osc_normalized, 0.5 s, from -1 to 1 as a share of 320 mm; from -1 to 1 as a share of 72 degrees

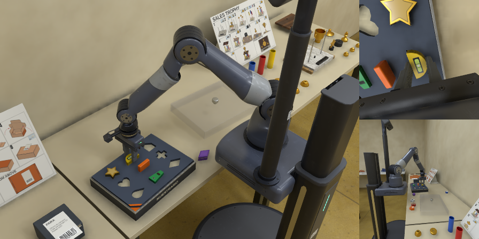R 405 367 71, 0 0 -100, 99 10 0, 30. Base. Camera -523 1036 1232, 54 -54 -65, -69 -72 2

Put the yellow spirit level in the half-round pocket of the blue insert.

[0.001, 0.000, -0.011, -0.002, -0.004, 0.000, 0.03, 0.000, 0.000, 0.000]
